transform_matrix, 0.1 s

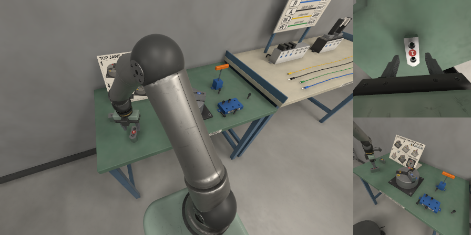R 496 181 874, 0 0 -100, -38 -92 0, 59. Camera 4 123 1487, 60 -23 -77, -36 -93 0
matrix: 0.924 -0.382 -0.001 0.496 -0.382 -0.924 -0.001 0.181 0.000 0.002 -1.000 0.874; gripper: 0.059

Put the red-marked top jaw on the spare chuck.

matrix: 0.927 -0.374 -0.001 0.496 -0.374 -0.927 -0.001 0.181 0.000 0.002 -1.000 0.867
